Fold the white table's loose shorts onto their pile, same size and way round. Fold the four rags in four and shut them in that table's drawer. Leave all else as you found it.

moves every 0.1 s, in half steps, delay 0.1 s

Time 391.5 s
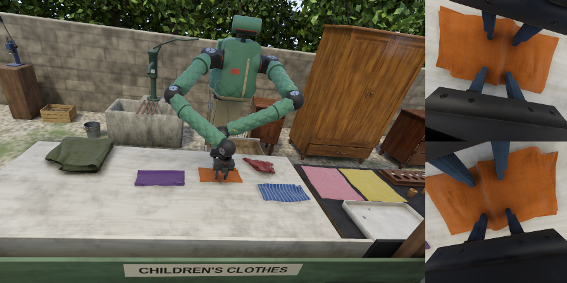C529 R536689487499599512599500513033e454603571 L533688505504594468401500487033e637588572

R500506502500500500494 L504504500500500500493
hold
R500506502500500500491 L504504502500500500492
L504504500
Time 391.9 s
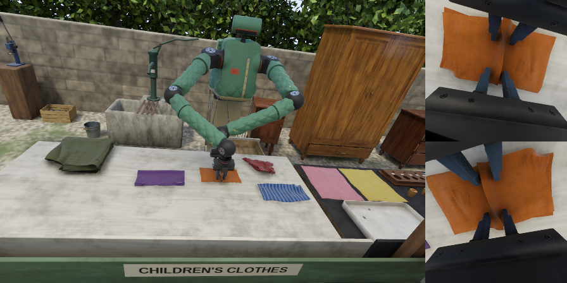C529 R536689486499599512599500513019e454603571 L533688505504595468401500487019e638588572

R502504502500500500493 L502504500500500500492
hold
R500506502500500500493 L502502502500500500494
R500506502500500500493 L502502502500500500494
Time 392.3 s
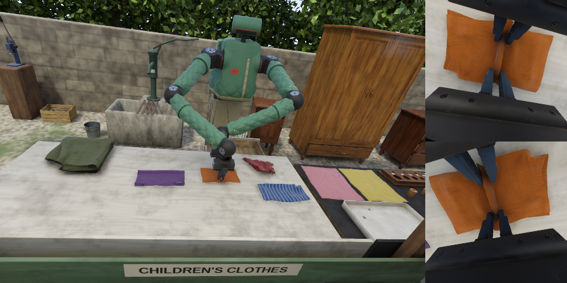C529 R536688486499599512599500513006e454603571 L533688504504595468401500488006e637588572

L502502502
hold
hold
L502502504500498500495
hold
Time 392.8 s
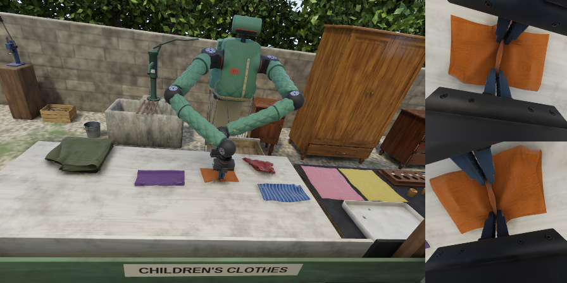C529 R536688486499599513599500513005e454603571 L533688504504594467401500487004e637588572

hold
hold
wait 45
R500496502e518500492 L502492504502502500500
R500484502 L502482504
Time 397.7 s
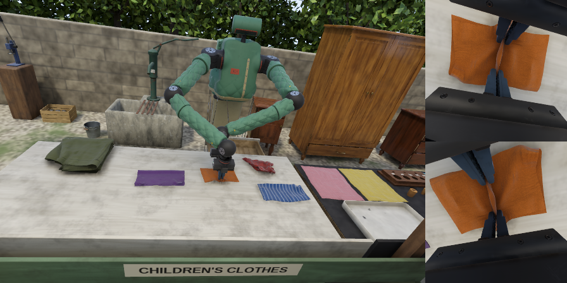C529 R536688486498599513599500513005e454602571 L533688504504594467401500487004e638588572

R502470502500500500500 L502468504502500500500
R502456502502500500500 L502458504
R502450504 L500454506502500500500e496486498
R502454504 L502458506e490488496
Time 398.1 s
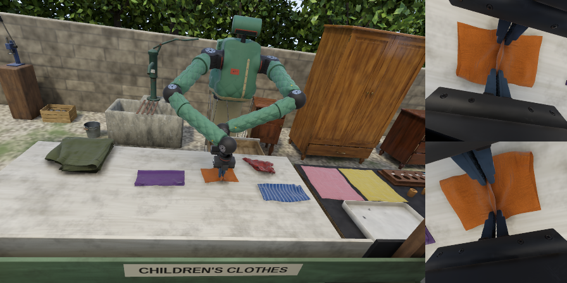C529 R536681486498599514599500513005e452599570 L533681504504595469401500487004e639583571

R502464502 L502468504502500500500e492494498
R502474500 L502476502
R502486500 L500486502
hold
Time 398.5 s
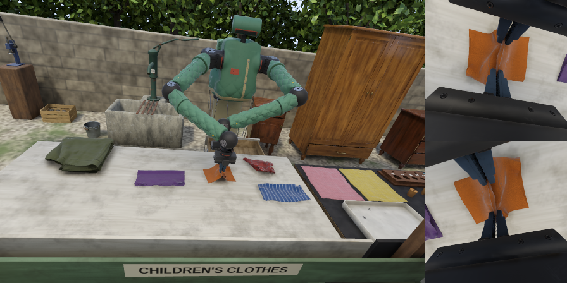C529 R536676486498599514599500513005e451597570 L533676504504595469401500487004e640580571

hold
L502498504
R500492502 L502494504
R500478502502502500500 L502478504
R500460502 L502460504502502500500
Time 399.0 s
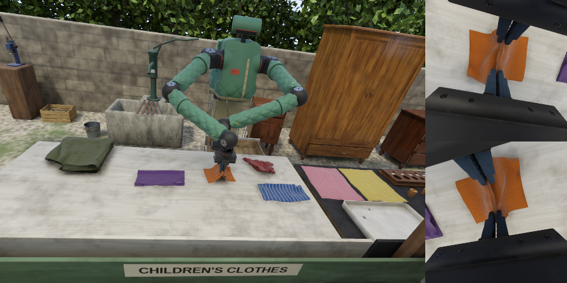C529 R536676486498599514599500513005e451597570 L533676504504595469401500487004e640580571

R500444504502504500500 L504446506504504500500
R500436508502508500500e510478490 L504438510504508500500e504476496
R502438518502516500500 L508438520502516500500e516468500
R500440530500526500500 L514442534502526498500
